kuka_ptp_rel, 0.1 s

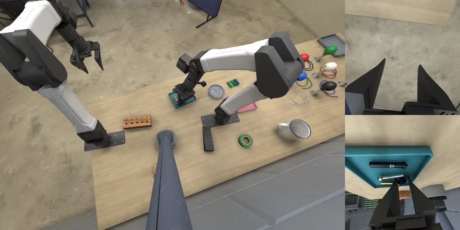R joints 35 -10 139 46 55 -84, 201 -124 18, -28 51 -81, -87 -50 -1, 24. L joints 0 25 73 82 87 2, 397 293 123, -1 -5 -100, -4 100 -5, 75. Camera -105 -11 619, 36 -7 -93, -19 -98 0

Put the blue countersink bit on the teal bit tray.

R: PTP_REL {A1 0.00, A2 0.00, A3 -0.33, A4 1.12, A5 0.00, A6 0.00}
